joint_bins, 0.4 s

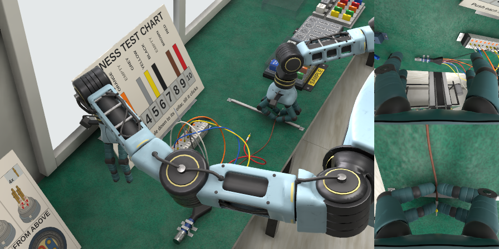R joints 25 69 -49 115 68 -76 36, 377 -289 2, -1 10 -100, 100 7 -1, 2, tips 19 -10 107, 19 8 106, -19 8 105, -19 -8 105. L joints 79 19 -65 45 82 -110 127, 560 182 172, -30 -14 -94, 21 -97 8, 112, tips 19 66 131, 19 -66 131, -19 -66 131, -19 66 131. Torso joints 653. Base. Camera 16 854 1121, 36 -61 -70, -85 -52 1

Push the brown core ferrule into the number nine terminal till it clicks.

128 127 128 127 127 128 128 16 128 130 128 128 125 128 128 126 128 128 130 128 128 128 128 128 128 128 128 255 128 128 128 128 128 128 128 128 128 128 128 128 128 128 128 128
